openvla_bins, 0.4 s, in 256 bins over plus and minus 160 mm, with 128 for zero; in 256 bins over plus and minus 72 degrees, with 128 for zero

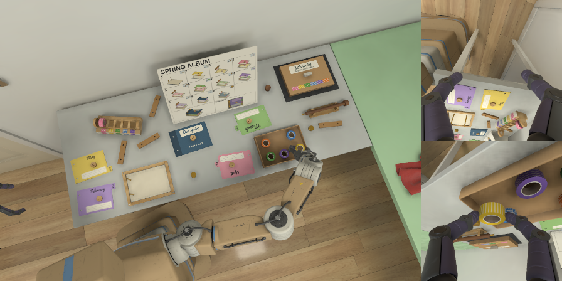R 401 38 1237, 13 -28 95, -97 -25 6, 36, tips 0 -26 146, 0 27 146. L -781 232 1107, 18 11 98, -54 -82 19, 94, tips 0 56 146, 0 -55 147. Base. Camera 1264, 1 -24 -97

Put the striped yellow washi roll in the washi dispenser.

119 126 125 128 126 130 43 128 128 128 128 128 128 128 128 128 128 128 128 191 128 128 128 128 128 128 128 128 128
